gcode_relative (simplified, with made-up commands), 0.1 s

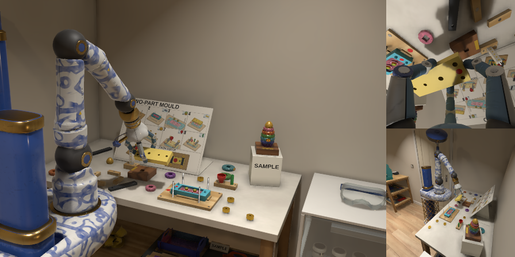R 418 -49 135, 44 -6 -90, 77 54 34, 61, tips 0 -40 146, 32 18 146, -35 19 146. Base. Camera -926 -797 708, 89 36 -29, 39 -92 4

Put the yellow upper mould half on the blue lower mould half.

G91 G1 X-3.4 Y-26.5 Z5.7 A-0.4 B3.8 C-0.2 S46.4
